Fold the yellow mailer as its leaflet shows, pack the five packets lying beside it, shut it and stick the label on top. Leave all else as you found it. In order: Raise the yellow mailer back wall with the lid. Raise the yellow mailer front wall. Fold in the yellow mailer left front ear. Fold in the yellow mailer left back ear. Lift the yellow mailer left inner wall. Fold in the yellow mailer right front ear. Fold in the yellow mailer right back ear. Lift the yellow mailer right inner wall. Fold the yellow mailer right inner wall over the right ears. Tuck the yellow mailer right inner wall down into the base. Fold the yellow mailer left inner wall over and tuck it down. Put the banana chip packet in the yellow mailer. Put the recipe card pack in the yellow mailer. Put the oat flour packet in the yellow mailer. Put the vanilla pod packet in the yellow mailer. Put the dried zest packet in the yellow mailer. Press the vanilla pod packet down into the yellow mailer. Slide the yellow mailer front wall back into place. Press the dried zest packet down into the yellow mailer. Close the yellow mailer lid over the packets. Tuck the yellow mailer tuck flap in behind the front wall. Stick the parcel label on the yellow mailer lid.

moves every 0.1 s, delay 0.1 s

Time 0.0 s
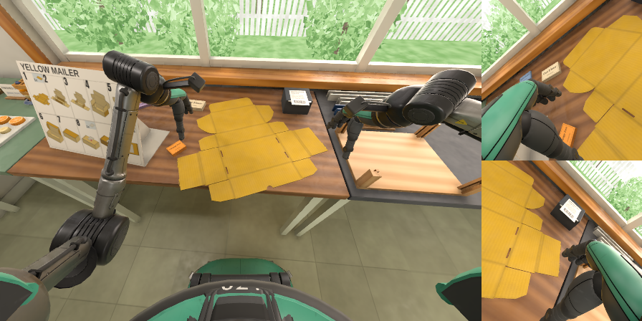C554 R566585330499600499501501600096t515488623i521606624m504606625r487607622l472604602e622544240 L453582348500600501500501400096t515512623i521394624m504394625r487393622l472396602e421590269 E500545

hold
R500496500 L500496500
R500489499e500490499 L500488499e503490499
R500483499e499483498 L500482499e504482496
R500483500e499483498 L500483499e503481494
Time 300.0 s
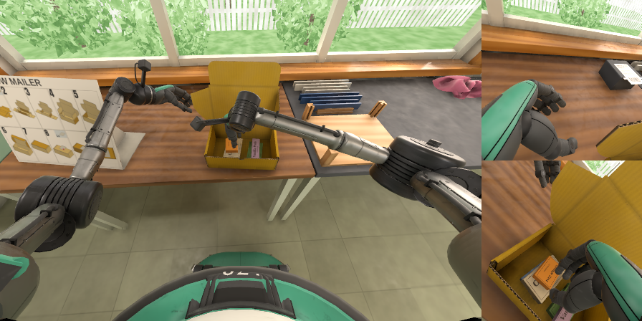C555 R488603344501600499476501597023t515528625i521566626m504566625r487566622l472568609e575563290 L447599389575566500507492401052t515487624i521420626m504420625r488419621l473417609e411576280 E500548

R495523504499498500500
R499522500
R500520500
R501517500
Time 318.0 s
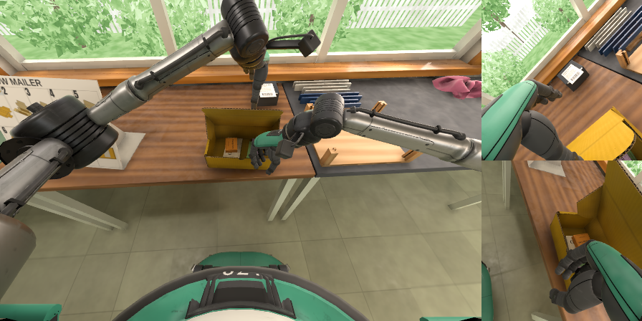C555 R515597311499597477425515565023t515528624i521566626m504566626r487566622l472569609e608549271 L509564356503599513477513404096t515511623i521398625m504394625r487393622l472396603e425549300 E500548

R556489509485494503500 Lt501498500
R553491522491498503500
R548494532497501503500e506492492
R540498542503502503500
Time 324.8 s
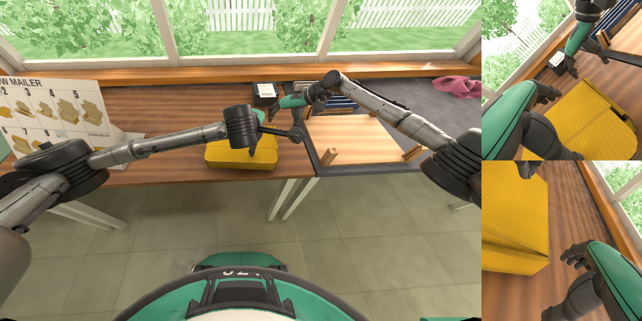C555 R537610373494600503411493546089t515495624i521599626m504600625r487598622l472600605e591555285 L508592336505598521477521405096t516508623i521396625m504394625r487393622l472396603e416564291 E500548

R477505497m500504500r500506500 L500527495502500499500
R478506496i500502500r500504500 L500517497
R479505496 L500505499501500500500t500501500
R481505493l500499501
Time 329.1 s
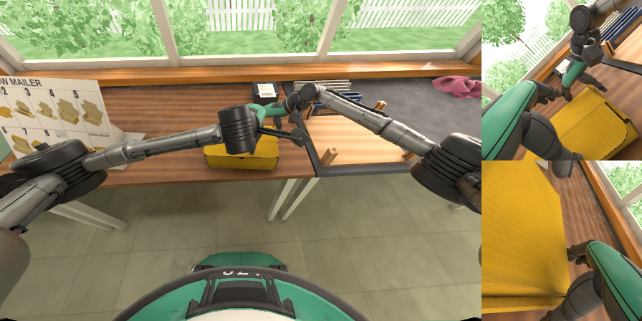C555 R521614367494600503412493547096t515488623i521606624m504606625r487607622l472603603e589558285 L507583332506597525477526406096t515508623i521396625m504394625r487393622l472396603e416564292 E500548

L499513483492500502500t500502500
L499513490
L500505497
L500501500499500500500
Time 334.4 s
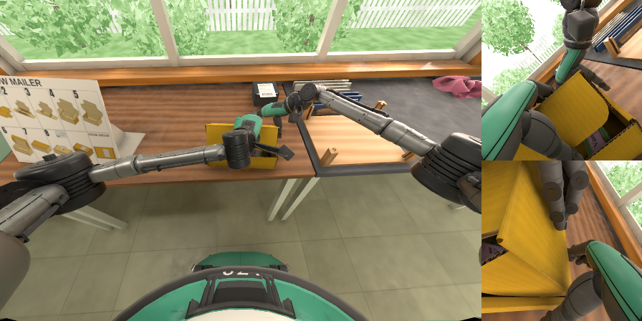C555 R522614368494600503412493548096t515488623i521606624m504606625r487607622l472603603e589558285 L508597342510592537478539410096t514508624i521395625m504394625r487393622l472396603e413569288 E500548

L500499510t500497501
Ri503498501 Lt500499501
Lt500499500
Ri502498501 Lt500499500
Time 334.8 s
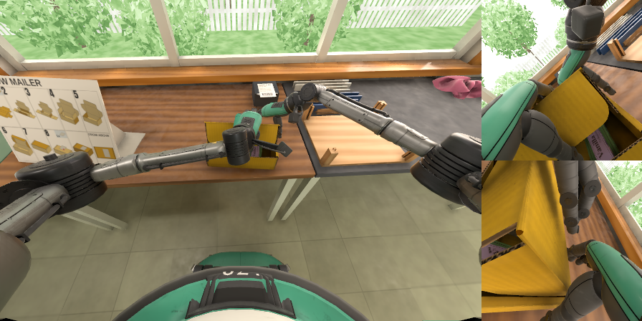C555 R521614368494600504412493548096t515488623i522606624m504606625r487607622l472603603e589558285 L508597346510591540478542412096t514508624i521396625m504394625r487393622l472396603e414569288 E500548

Lt501500500
Ri501499500 L500500501t501500500
Lt501500500
Ri501500500
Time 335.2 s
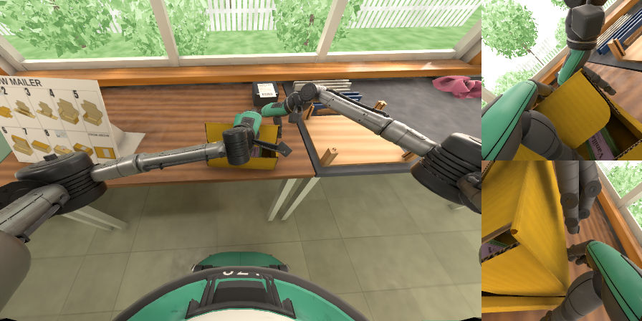C555 R521614367494600503412493547096t515488623i522604625m504606625r487607622l472603603e589558285 L508597346510591540478542412096t515511623i521396625m504394625r487393622l472396603e414569288 E500548

Ri500501500 Lt500499500
Ri500501500 Lt500499500
hold
hold
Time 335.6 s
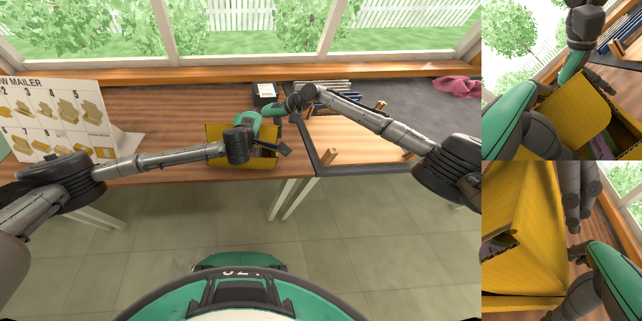C555 R521614367494600503412493547096t515488623i521606624m504606625r487607622l472603603e589558285 L508597346510591540478542412096t515512623i521396625m504394625r487393622l472396603e414569288 E500548

Lt500497500
hold
Lt500497500
Lt499497501
Lt499497501
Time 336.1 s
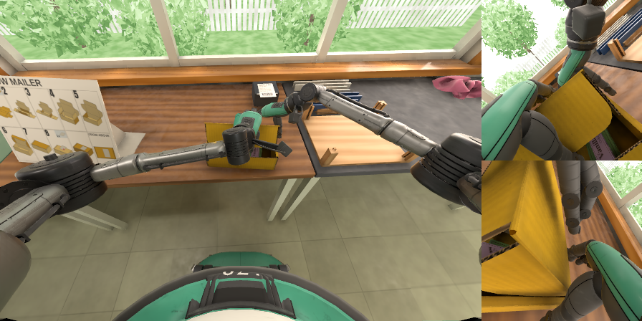C555 R521614367494600503412493547096t515488623i521606624m504606625r487607622l472603603e589558285 L508597346510591540478542412096t516510622i521396625m504394625r487393622l472396603e414569288 E500548

Ri500499500
Lt499497500i501498499m500514500r500507501l500510505
Li501509503m500519501r500519503l497511506
R500500499500499500500i501501500 Li501519504m500517501r498520503l496517507
Li500519504m500514502r499519501l496513504
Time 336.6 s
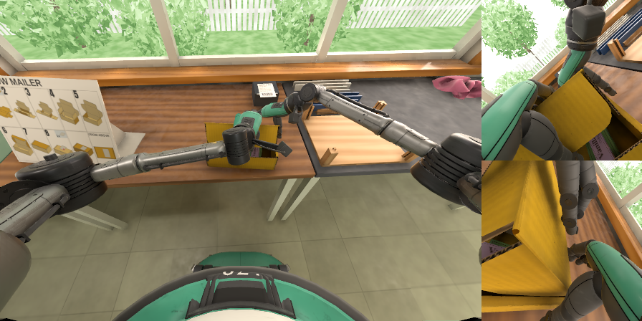C555 R521614367494600503412493547096t515488623i520605624m504606625r487607622l472603603e589558285 L508597346510591540478542412088t515509622i522402627m504409625r487406624l470406608e414569288 E500548

Lm500513501r500519499l499510503
Lt499499501i500511501m500514500r502519498l500506501
Ri501499500 Li500514501m500515499r502519497l501505500
Li500515500m500516498r502518496l501502500
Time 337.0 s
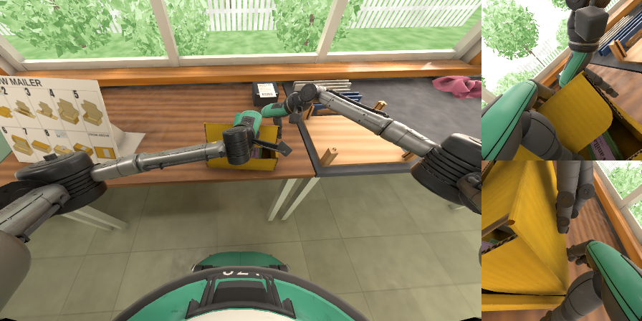C555 R521614367494600503412493547096t515488623i521606624m504606625r487607622l472603603e589558285 L508597347511590541479543412080t516511622i522414629m504417627r486421625l468418611e414569288 E500548

Ri500501500 Lm500516497r501518495l501504500
Lt499495501i501504500m500516496r501518494l502506500
Ri499503499
Li501499500m501504500r500493502l501504499
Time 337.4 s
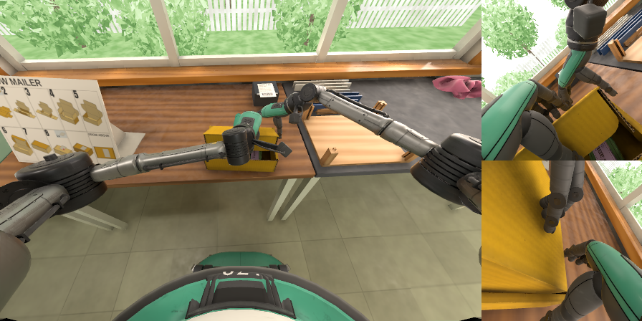C555 R521614367494600503412493546096t515488623i522605624m504606625r487607622l472603603e589558285 L508597347510591541478542412065t516511623i522426629m503435625r488441620l470425611e414569288 E500548

Lm502501501r500484504l501503499
Lm502500502r500482504l501504499
L500500500m502501501r500496501l501505499
Lr500505499
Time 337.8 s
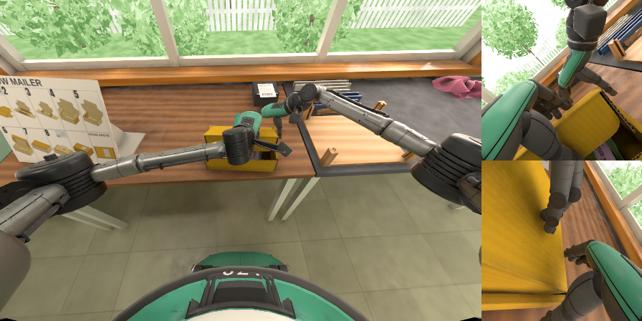C555 R521614367494600503412493546096t515488623i521606624m504606625r487607622l472603603e589558285 L508597347510591541479542412064t516510623i523426629m505434626r488426623l472430610e414569288 E500548

Lm500503498r500508498
hold
hold
hold
hold
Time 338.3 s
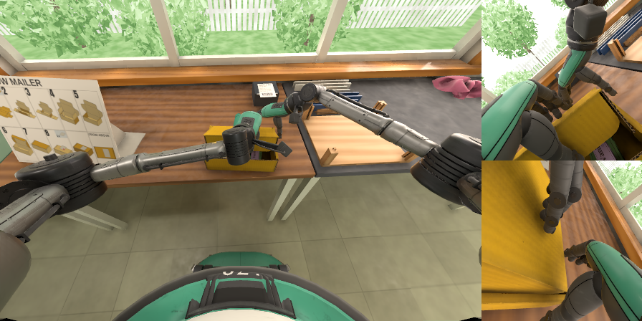C555 R521614367494600503412493546096t515488623i521606624m504606625r487607622l472603603e589558285 L508597346510591540478542412065t516509623i523426629m505434626r488434621l472433610e414569288 E500548

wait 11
L500502497496499501500
L500504494491499502500
L501505493489500503500
L501505494489500503500
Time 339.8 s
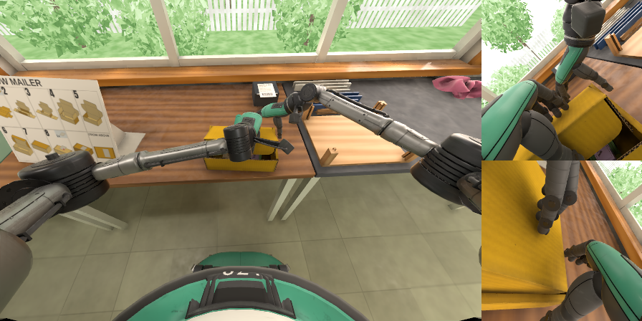C555 R521614367494600503412493546096t515488623i521606624m504606625r487607622l472603603e589558285 L508599345508594533478534408066t516509623i523426629m505432626r488434621l472433610e415569288 E500548

L501505494489499502500e505495505
L501505494488500502500
L500505496488500502500
L500506498489500503500
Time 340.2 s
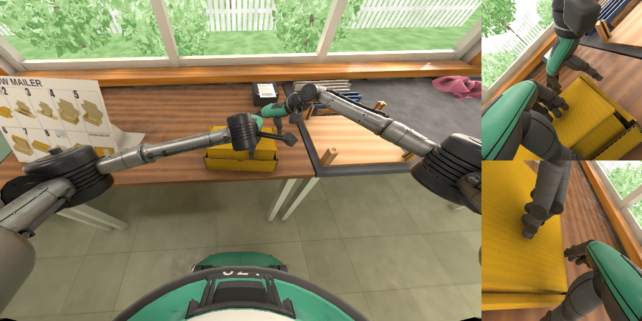C555 R521614367494600503412493546096t515488623i521606624m504606625r487607622l472603603e589558285 L508601342505598517478517404064t516509623i523426629m505433626r488434621l472433610e417567290 E500548

L500506499489500503500m498502499
L501507499489500502500i500501500m497502500
L500509500490500502500i500504499m498500500
L500510500492500502500i500506499m500499500
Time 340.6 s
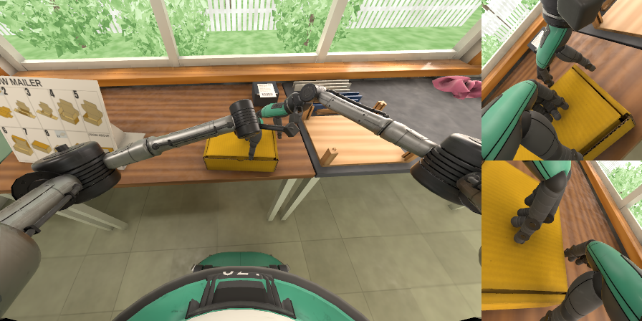C555 R521614367494600503412493546096t515488623i521606624m504606625r487607622l472603603e589558285 L508604341501600501477501403062t515507623i523425629m503436625r488434621l472433610e420567292 E500548

L500507500495500501500i500506499m501499500
hold
hold
hold
hold
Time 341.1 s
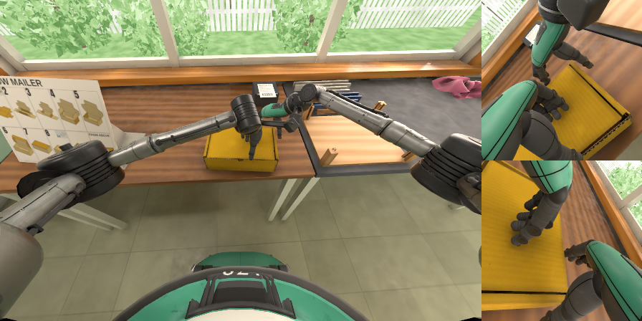C555 R521614367494600503412493546096t515488623i521606624m504606625r487607622l472603603e589558285 L508605341500600496477496403061t515507623i523428629m504436625r488434621l472433610e422566293 E500548

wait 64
R500497501 L499503498
R500482505 L495488496498501500500
R500465507500502500500e503483506 L488473496498502499500
R502459497499511500500 L470471504499506494500e466488493
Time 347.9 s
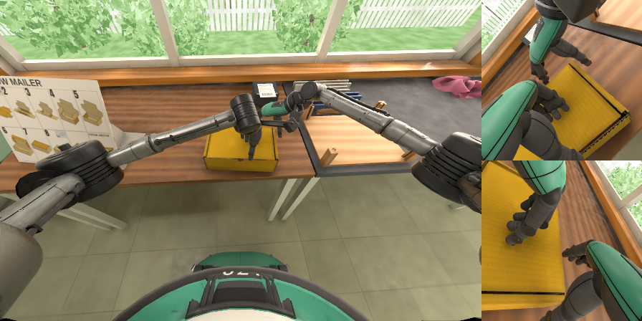C555 R521611368494600503412493547096t515488623i521606624m504606625r487607622l472603603e589557286 L507603340500600494477495403059t515507623i523430628m504436625r488434621l472433610e421566292 E500548

R505462484498521500500 L454482512498509491500e450490482
R507468472497529500500 L447487515498510489500
R508475465497534500500 L447489516498510489500
R509477462496536501500 L447490517498510489500
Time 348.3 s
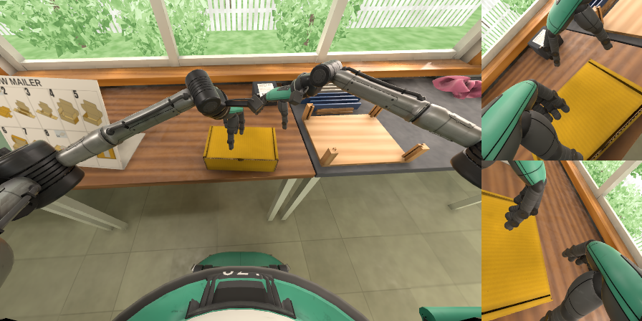C555 R524595362495600502428495569096t515488623i521606624m504606625r487607622l472603603e599547281 L491594344510599492465496406059t515507624i523432628m504436625r488434621l472433610e403562286 E500548

R508477463496536501500 L449491517498510489500
R505485476498524500500 L466494511499507493500
R502494492499509500500 L487497504
R501500500
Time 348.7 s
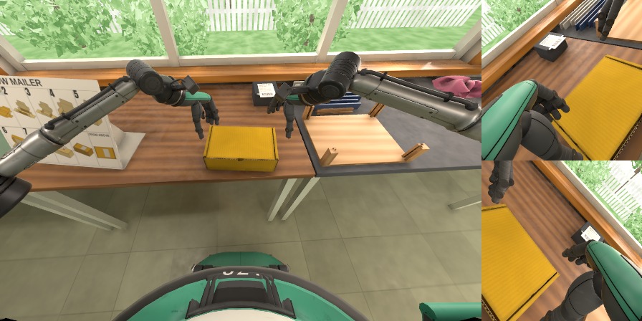C555 R527586348494600502467497594096t515488623i521606624m504606625r487607622l472603603e607543274 L472590351523597488452500412059t515507624i523432628m504436625r488434621l472433610e390559277 E500548

hold
L501500500
hold
R499500499
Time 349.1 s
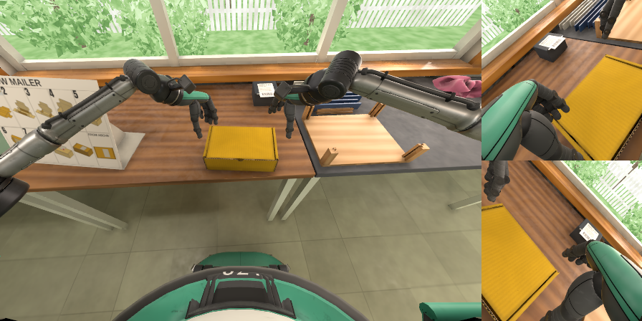C555 R527586347494600500468498595096t515488623i521606624m504606625r487607622l472603603e607543274 L471590351522597487452500412059t515507624i523432628m504436625r488434621l472433610e390559276 E500548

L501500499
R500500499
R500500499
L500499500500500499500
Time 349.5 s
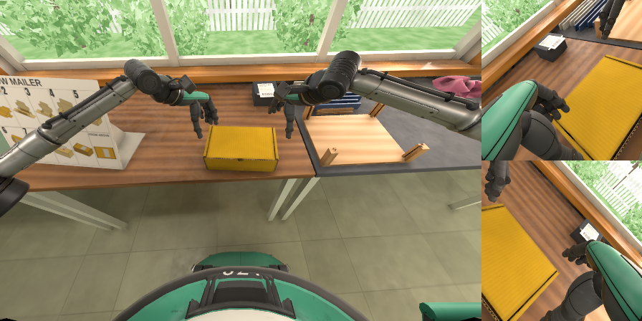C555 R526586347494600500468498595096t515488623i521606624m504606625r487607622l472603603e607543274 L472590351522597487452500412059t515507624i523432628m504436625r488434621l472433610e390559277 E500548

hold
hold
hold
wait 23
B501500497
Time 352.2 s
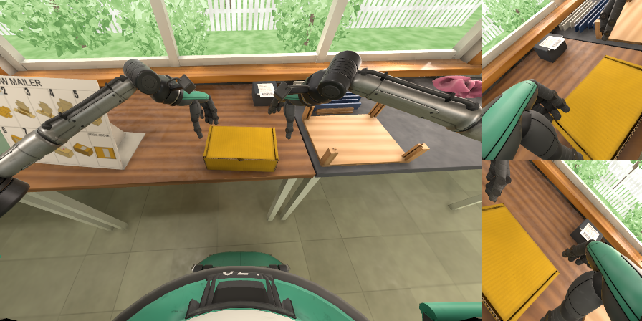C555 R526586347494600500468498595096t515488623i521606624m504606625r487607622l472603603e607543274 L472590351523596487452500412059t515507624i523432628m504436625r488434621l472433610e390559276 E500548

B504499487
L500500500 B508498473
B513498459
B517497447
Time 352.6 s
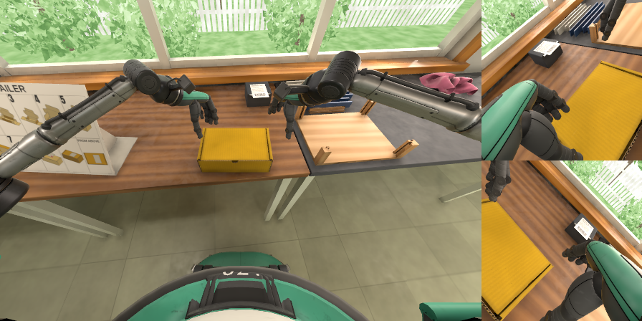C555 R527586347495600500468498595096t515488623i521606624m504606625r487607622l472603603e606543276 L472590351523596488452500412059t515507624i523432628m504436625r488434621l472433610e389559275 E500548

B520496437
B521495431
B522495429
B521495431
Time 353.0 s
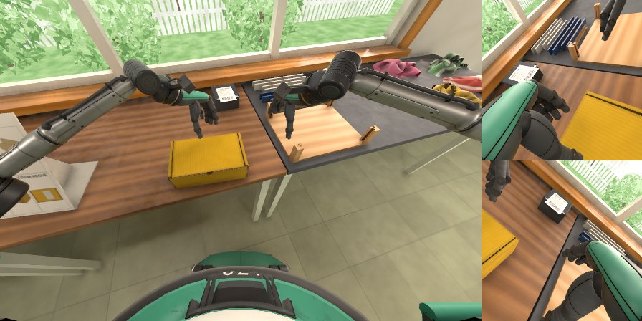C555 R527586347494600500468498595096t515488623i521606624m504606625r487607622l472603603e605543276 L472590351523596487452500412059t515507624i523432628m504436625r488434621l472433610e388559272 E500548

B520496435
B518496443
B514497454
B510498468
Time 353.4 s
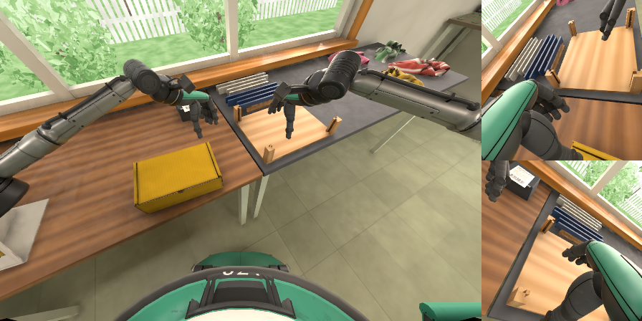C555 R526586347494600500468498595096t515488623i521606624m504606625r487607622l472603603e606543275 L472590350523596487452500412059t515507624i523432628m504436625r488434621l472433610e389559273 E500548

B505499483
hold
hold
hold
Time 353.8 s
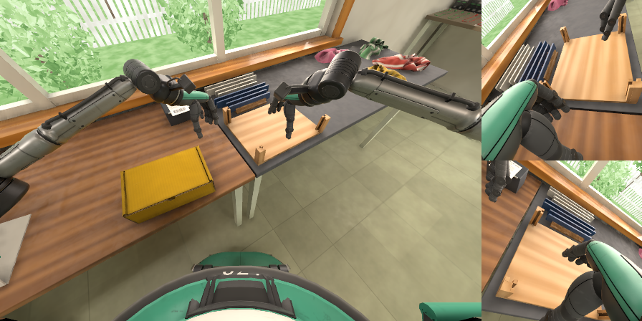C555 R526586347494600500468498595096t515488623i521606624m504606625r487607622l472603603e607543274 L471590351523596487452500412058t515507624i523432628m504436625r488434621l472433610e390559276 E500548

hold
hold
hold
hold
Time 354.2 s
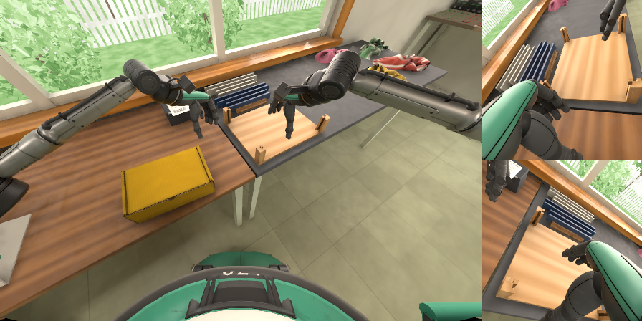C555 R526586347494600500468498595096t515488623i521606624m504606625r487607622l472603603e607543274 L472590351523596487452500412058t515507624i523432628m504436625r488434621l472433610e390559276 E500548

hold
hold
Lt500501500i499493501m501504497r500502499
Lt500502500i497481500m501516484r501514491l502504498
Lt500504500i496470498m502522465r502523475l506522485
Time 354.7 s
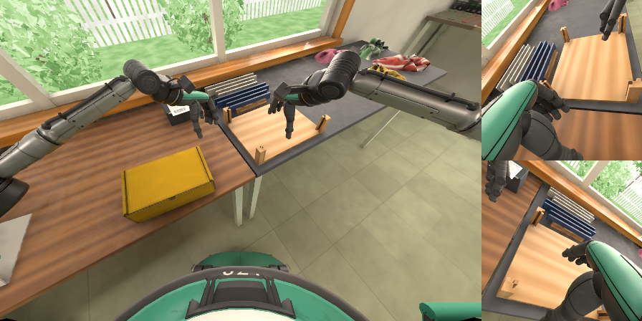C555 R526586347494600500468498595096t515488623i521606624m504606625r487607622l472603603e607543274 L472590351523596487452500412059t515507624i523430628m504436624r488435621l472433610e390559276 E500548

Lt500504500i495471495m502516460r502523456l507527469
Li494481495m501503470r502511457l505520460
Li496492497m500499484r501503475l501507469
Lt500501500m500499493r500499490l500500482
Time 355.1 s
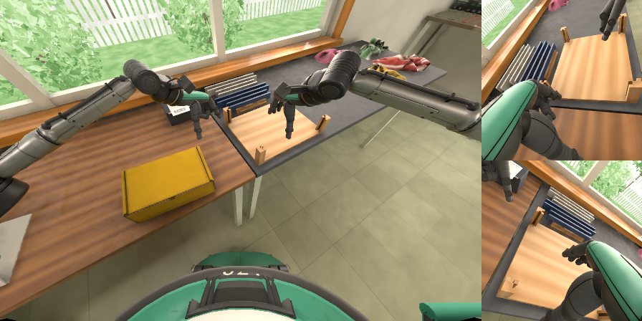C555 R526586347494600500468498595096t515488623i521606624m504606625r487607622l472603603e607543274 L472590351523596487452500412069t515511623i517398625m506457582r490461577l479461579e390559276 E500548

Lr500499496
Ll500500496
Ll500500498
hold
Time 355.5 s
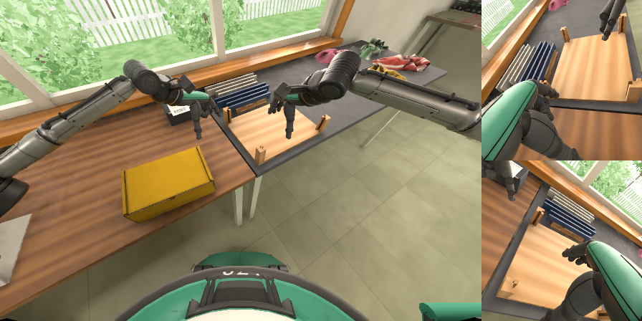C555 R526586347494600500468498595096t515488623i521606624m504606625r487607622l472603603e607543274 L472590351523596487452500412072t515512623i515395624m506456575r490460566l479461560e390559276 E500548

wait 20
L487503505495489493500t500498501i500508502
L474506510490479487500t500492502i500513502
L469508512488475484500t500488501i500516501
L469507512488475483500t500486501i500512500
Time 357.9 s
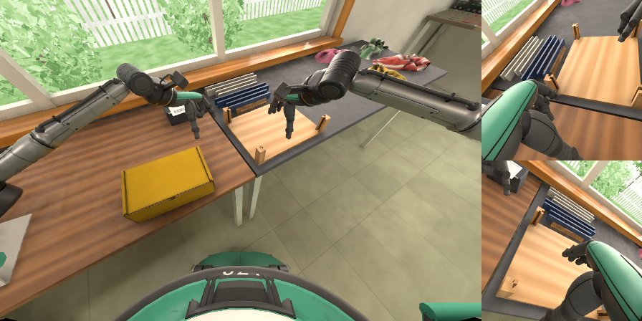C555 R526586347494600500468498595096t515488623i521606624m504606625r487607622l472603603e607543274 L467591353534593485466497406066t515510624i515402625m506456575r490460566l479461560e387559273 E500548

L470507511487475483500i500511500
L471507510486476483500i500512500
L472508510486477483500t500497498i500512500
L472508510486477483500t500492499i500512500
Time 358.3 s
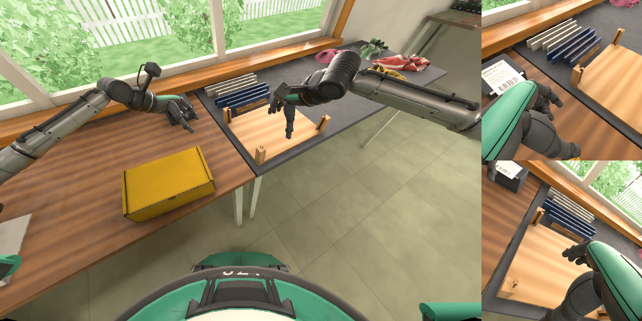C555 R526586347494600500468498595096t515488623i521606624m504606625r487607622l472603603e607543274 L455594358562577485500481402043t515496625i515418626m506456575r490460566l479461560e383561267 E500548

L473508509486477483500t500490500i500505500
L473509509485478483500t500489500i500505500
L473508509485478483500t500489500
L474507508485478482500t500490500
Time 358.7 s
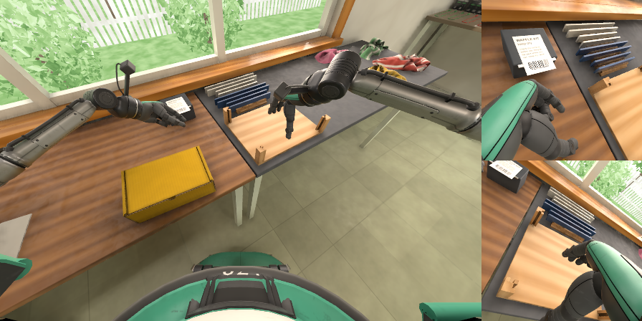C555 R526586347494600500468498595096t515488623i521606624m504606625r487607622l472603603e607543274 L444597363583555495524457413029t515486625i515428626m506456574r490460566l479461560e381562263 E500548

L475508508484479482500t500496500i500507499m500500499e497499496
L476508508484479482500t501483496i502520494m500500497r500500498l500500498e499499498
L476507508484479482500t500497500i499500500m500500501r499500500l501500500
L476507507484480482500i499493501m500500501l500500501
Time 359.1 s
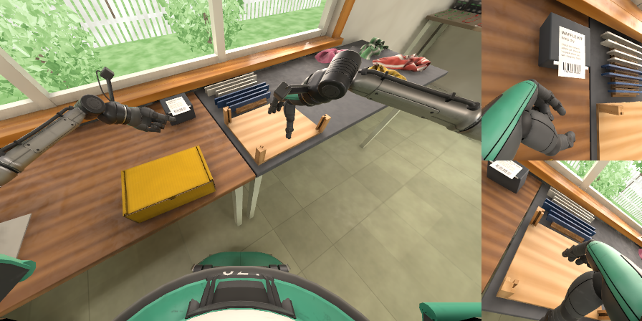C555 R526586347494600500468498595096t515488623i521606624m504606625r487607622l472603603e607543274 L433599367594532514533430437013t515475624i516438624m506456573r490460566l479461559e381562261 E500548

L476508507483480482500r500500501l500500501
L477507507483480482500
L478507507483481481500t500501500
L478507507483481481500
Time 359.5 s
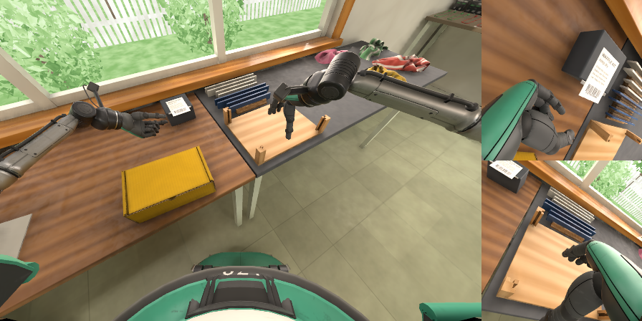C555 R526587347494600500468498595096t515488623i521606624m504606625r487607622l472603603e607543274 L423602372592513537526409467016t515475625i515431625m506456574r490460566l478461560e381564261 E500548

L479506508483482481500
L481505507484483482500
L488503504490489489500
hold
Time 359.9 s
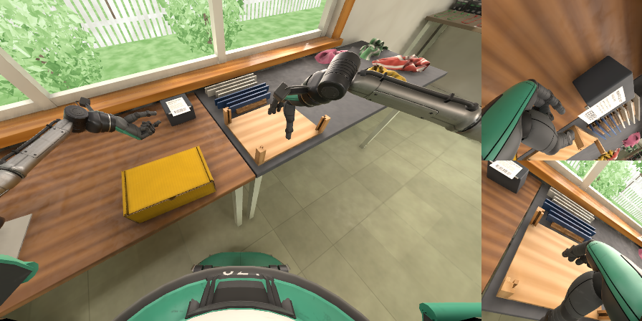C555 R526586347494600500468498595096t515488623i521606624m504606625r487607622l472603603e607543274 L414604376582501557506400494016t515475624i515431625m506456574r490460566l479461560e383565263 E500548

hold
hold
hold
hold
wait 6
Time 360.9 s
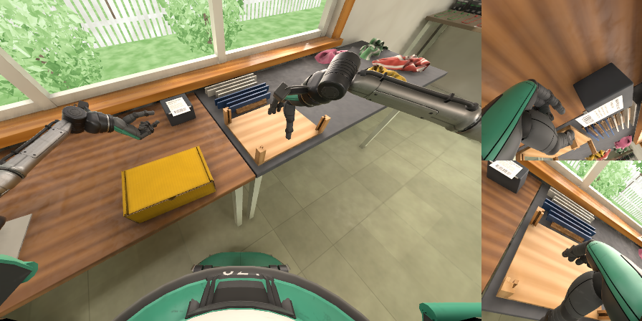C555 R526586347494600500468498595096t515488623i521606624m504606625r487607622l472603603e607543274 L412604377579500562500400499016t515475624i515431625m506456574r490460566l479461560e383565263 E500548

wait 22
L507508508499502500500
L514515515499503500500
L518515517500502500500
L517510514
